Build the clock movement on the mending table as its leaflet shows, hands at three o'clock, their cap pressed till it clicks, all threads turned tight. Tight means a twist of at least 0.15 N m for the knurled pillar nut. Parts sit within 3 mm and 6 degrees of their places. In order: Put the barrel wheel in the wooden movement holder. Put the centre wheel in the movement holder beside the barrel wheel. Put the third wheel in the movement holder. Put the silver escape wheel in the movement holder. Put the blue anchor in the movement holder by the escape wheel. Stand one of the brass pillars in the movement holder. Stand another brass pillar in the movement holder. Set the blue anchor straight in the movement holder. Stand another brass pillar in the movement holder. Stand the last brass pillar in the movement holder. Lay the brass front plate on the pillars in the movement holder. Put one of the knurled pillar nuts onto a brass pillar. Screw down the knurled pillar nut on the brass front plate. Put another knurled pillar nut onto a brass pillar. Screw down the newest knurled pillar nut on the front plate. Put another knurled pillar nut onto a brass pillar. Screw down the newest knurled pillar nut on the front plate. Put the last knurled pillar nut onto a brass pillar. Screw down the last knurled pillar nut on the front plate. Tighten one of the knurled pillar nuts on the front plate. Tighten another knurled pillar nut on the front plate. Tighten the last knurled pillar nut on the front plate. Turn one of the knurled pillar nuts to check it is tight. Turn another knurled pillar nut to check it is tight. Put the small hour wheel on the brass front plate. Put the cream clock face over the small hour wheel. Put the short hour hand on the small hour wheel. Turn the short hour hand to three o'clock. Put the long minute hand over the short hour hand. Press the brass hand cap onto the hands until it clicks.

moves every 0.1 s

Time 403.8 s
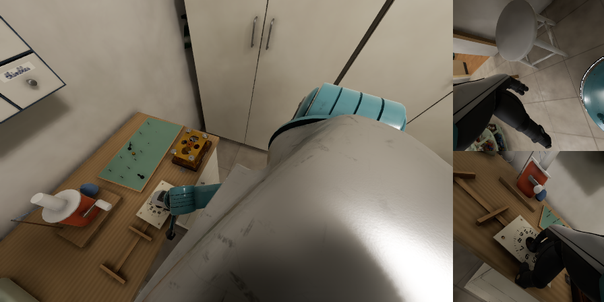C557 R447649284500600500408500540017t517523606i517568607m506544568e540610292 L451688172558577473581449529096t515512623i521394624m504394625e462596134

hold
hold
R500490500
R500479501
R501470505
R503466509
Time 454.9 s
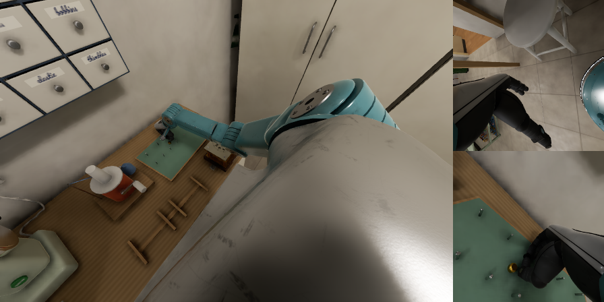C557 R426649367500600500415500553002t518533606i519558607m506543572e510594322 L451688172558577473581449529096t515512623i521394624m504394625e462596134

Rt500505498i501495498m500500497
Ri501494498m500500497
Rm500500497
Rm500500497
R500498500m500500497
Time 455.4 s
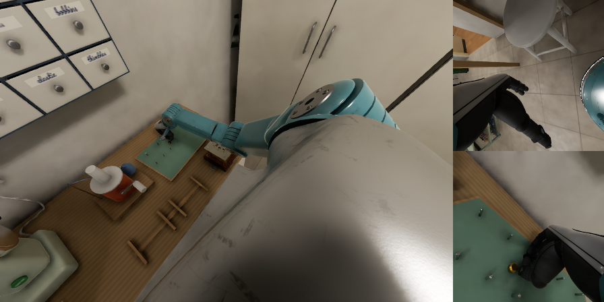C557 R426649367500600500415500553001t518534606i519558608m506543568e510594322 L451688172558577473581449529096t515512623i521394624m504394625e462596134

R500487500
R503474499500499500500m500500497
R510462497500496500500
R519457495500493500500
R531461492500489501500m500501498
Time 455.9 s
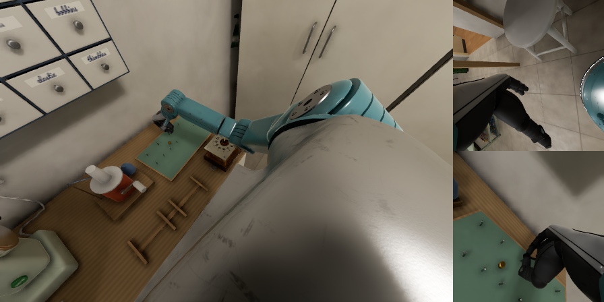C557 R430635366500600501412499548001t518534606i519558608m506543565e516594325 L451688172558577473581449529096t515512623i521394624m504394625e462596134

R541471489500485501500
R546480487500482501500
R548486486500481501500
R549490485500481500500
R549491485500481500500
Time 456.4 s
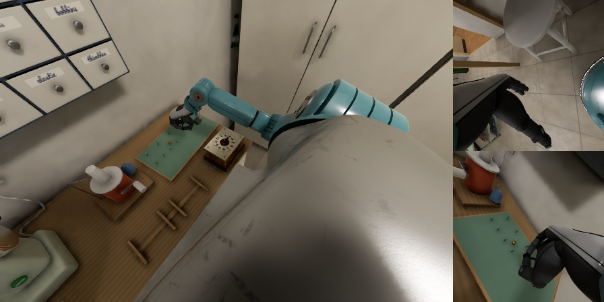C557 R453624359498600502402497520001t518534606i519558608m506544563e543593329 L451688172558577473581449529096t515512623i521394624m504394625e462596134

R549490486499481501500
R550490486499482501500
R550490486500482501500e546482495
R549490486500481501500e542483492
R548491487500481501500e538483489
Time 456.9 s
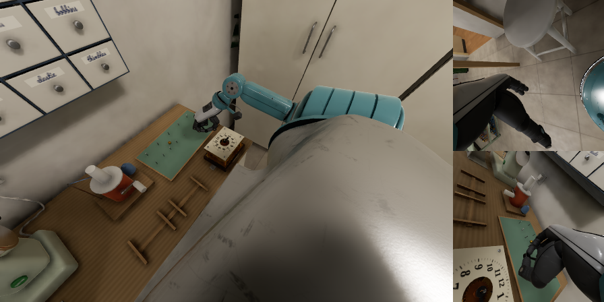C557 R481618351495600501402495483001t518534606i519558608m506544563e568584328 L451688172558577473581449529096t515512623i521394624m504394625e462596134

R547492488500482500500e533486487
R540498489500485500500e525492485
R531506491500488500500
R518513495500493500500
R508516499
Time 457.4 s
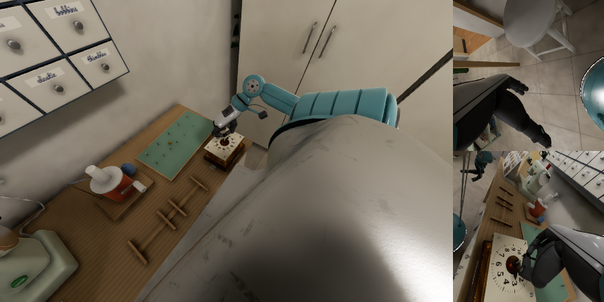C557 R497620347494600500408495462001t518534606i519558608m506544563e580580321 L451688172558577473581449529096t515512623i521394624m504394625e462596134

R502511500
R501504500
hold
R500500500
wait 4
R500500500502497502500t501503499i501493496m500501499
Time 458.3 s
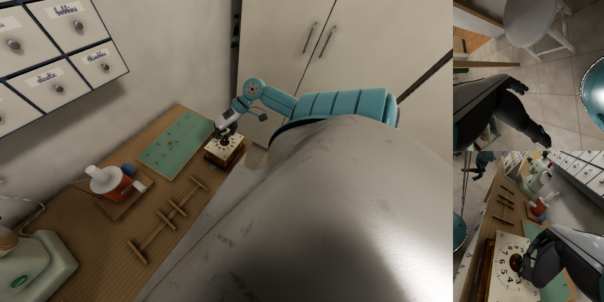C557 R498622347494600500407495463001t518534606i519558608m506544563e580581320 L451688172558577473581449529096t515512623i521394624m504394625e462596134

R500500501504495503500
R499500501505494504500
R499500500505495503500
R500500500503497502500
hold
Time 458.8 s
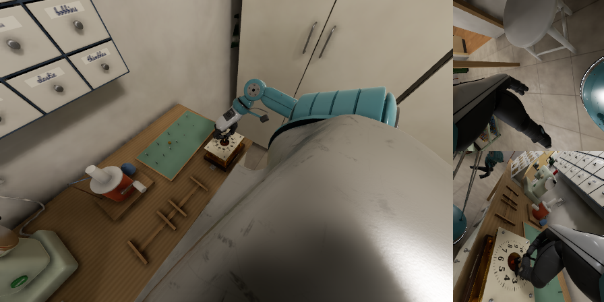C557 R497622347489599507411493455002t519534606i518557608m506545562e581582319 L451688172558577473581449529096t515512623i521394624m504394625e462596134

hold
hold
hold
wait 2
R499501500500497499500
R499502500500494498500
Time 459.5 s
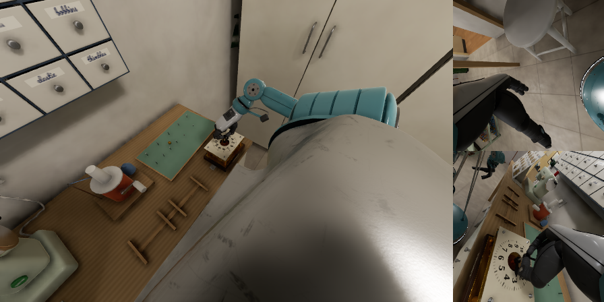C557 R497622347489599507413494452002t519534606i518557608m506545562e581582319 L451688172558577473581449529096t515512623i521394624m504394625e462596134

R499503500
R500503500500498499500
hold
R500502500
R500504500
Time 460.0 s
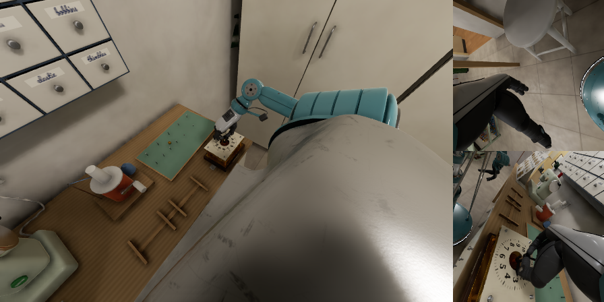C557 R497624347490599506414495449002t519534606i518557608m506545562e580581321 L451688172558577473581449529096t515512623i521394624m504394625e462596134

R500505500
hold
R500501500
hold
hold
R500505500499500499500t499504498
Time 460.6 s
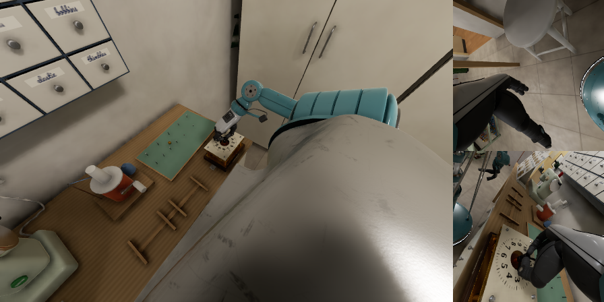C557 R497625347491599506414495449002t519534606i518557608m506545562e580581321 L451688172558577473581449529096t515512623i521394624m504394625e462596134

R500510500
R500508500
R500503500500499499500
hold
R500501500500500500500
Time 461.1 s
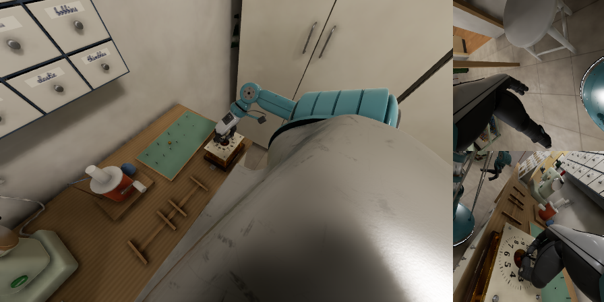C557 R497628347492600505414496448002t518534606i518557608m506545562e579582321 L451688172558577473581449529096t515512623i521394624m504394625e462596134

hold
hold
R500500500500502500500
R500500500500504500500
hold
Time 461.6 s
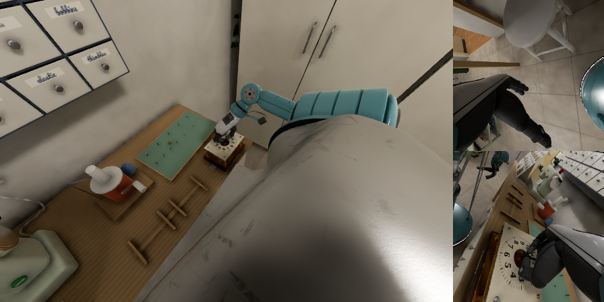C557 R497628347492600506413496452002t518534606i518557608m506545562e579582320 L451688172558577473581449529096t515512623i521394624m504394625e462596134

hold
hold
Rt499503499i501495497
Rt500501500i501498499
Rt500499500i500501500
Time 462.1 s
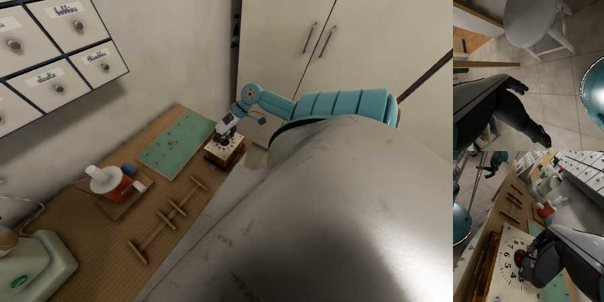C557 R497628347492600506413496452002t518534606i519558608m506545562e579582320 L451688172558577473581449529096t515512623i521394624m504394625e462596134

Ri500501500
Rt500498500i499502500
Rt500497500i499502500
Rt500494500i499506500m500500501
Rt499495501i499507500m500499505
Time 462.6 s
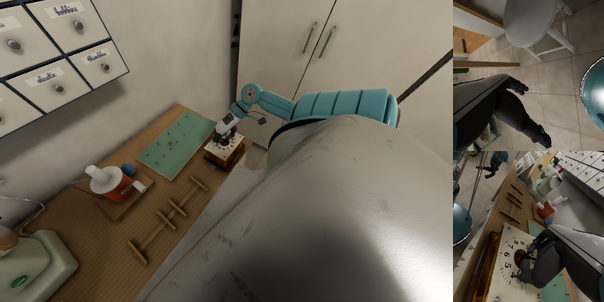C557 R497628347492600506413496452010t518529606i518562608m506545563e579582320 L451688172558577473581449529096t515512623i521394624m504394625e462596134

Rt499498500m500498507
Ri500502500m500499508
Rm500500507
Rm500500505
hold
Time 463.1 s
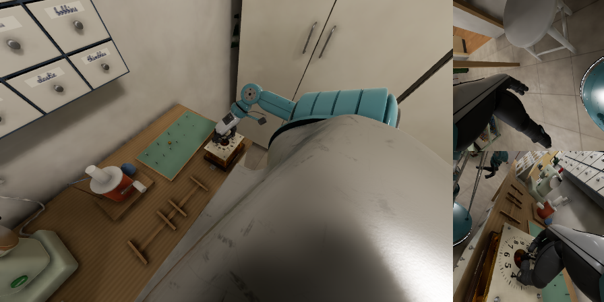C557 R497628347492600506413496452012t517528606i518566608m506544573e579582320 L451688172558577473581449529096t515512623i521394624m504394625e462596134

hold
R500488500500501500500
R498477500
R492476501499504500500
R484483503499509500500
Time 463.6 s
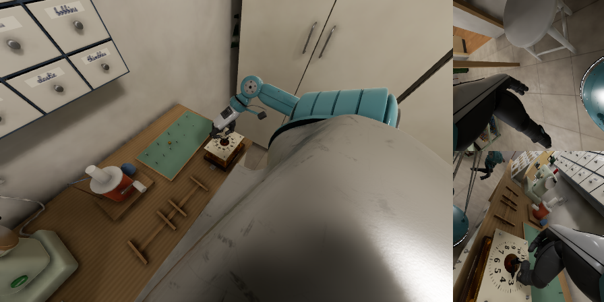C557 R495620348492600505410495456012t517528606i518566608m506543574e579580322 L451688172558577473581449529096t515512623i521394624m504394625e462596134

R475493505499513499500
R469501506499516499500
R467506506498518500500
R466507506498518500500
R466507506499518500500
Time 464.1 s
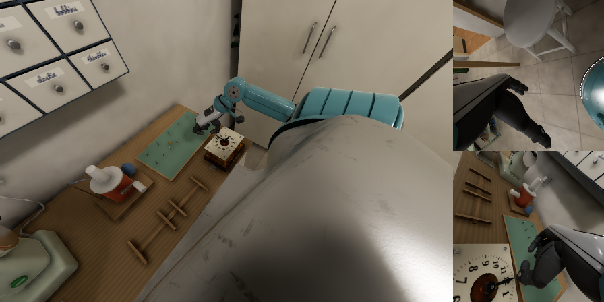C557 R479621350496600504401496485012t517528606i518566608m506543574e570584327 L451688172558577473581449529096t515512623i521394624m504394625e462596134

R466507506499518500500
R466507506499518500500
R467507506499518500500e467520496
R467507506499518500500
R467507506499518500500
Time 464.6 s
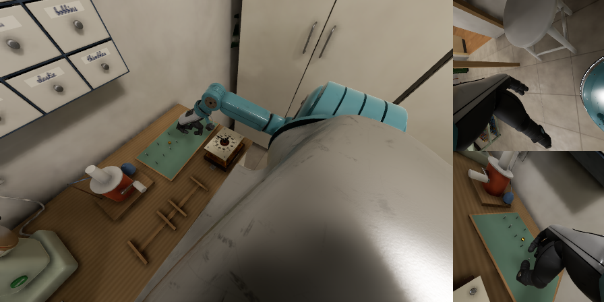C557 R463625353498600503401497515012t517528606i518566608m506543574e554593326 L451688172558577473581449529096t515512623i521394624m504394625e462596134

R466506506499518500500
R466507506499518500500
R467507506499518500500
R467507506499518499500
R467507506499518499500
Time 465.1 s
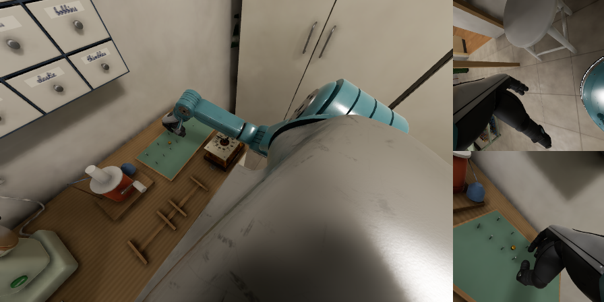C557 R443629357500600501413499549012t517528606i518566608m506543574e533598322 L451688172558577473581449529096t515512623i521394624m504394625e462596134

R467508506499517500500
R471513505499515500500
R477517504500513500500
R486520503500508500500
R494518502
